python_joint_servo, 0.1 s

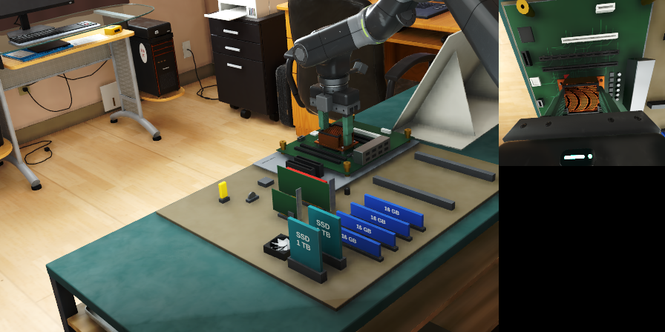R joints 3 58 56 0 66 87, 706 -99 53, 0 0 -100, -100 1 0, 58. Torso joints 475. Base. Camera -230 970 670, 69 -58 -43, -68 -73 -10
arm.servo_j([0.052, 1.006, 0.975, 0.000, 1.157, 1.526])
arm.gripper.move(0.058)
torso.move(0.475)
base.move(0.000, 0.000, 0.000)

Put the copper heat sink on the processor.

arm.servo_j([0.052, 1.005, 0.969, 0.001, 1.165, 1.534])
arm.gripper.move(0.073)
